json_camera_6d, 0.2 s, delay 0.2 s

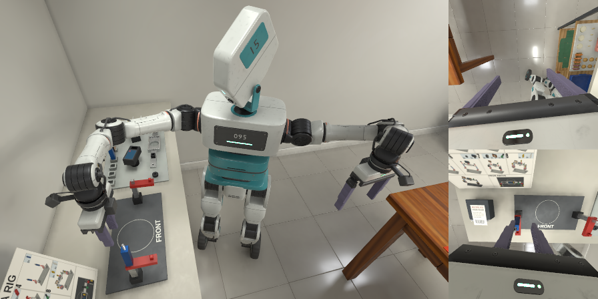R -343 256 720, -6 75 66, -12 -67 74, 45. L 441 169 798, -4 74 67, -94 20 -28, 128. Base. Camera 989, 4 -74 -67
{"right": {"position": [-0.343, 0.256, 0.720], "rotation": [-0.991, 0.034, -0.131, -0.120, -0.665, 0.737], "gripper": 0.045}, "left": {"position": [0.441, 0.169, 0.798], "rotation": [0.336, 0.640, -0.691, -0.941, 0.196, -0.276], "gripper": 0.128}, "base": [0.000, 0.000, 0.000]}

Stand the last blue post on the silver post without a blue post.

{"right": {"position": [-0.428, 0.259, 0.795], "rotation": [-0.973, -0.191, 0.129, 0.223, -0.645, 0.731], "gripper": 0.046}, "left": {"position": [0.440, 0.169, 0.798], "rotation": [0.336, 0.640, -0.691, -0.941, 0.196, -0.276], "gripper": 0.128}, "base": [0.000, 0.000, 0.000]}
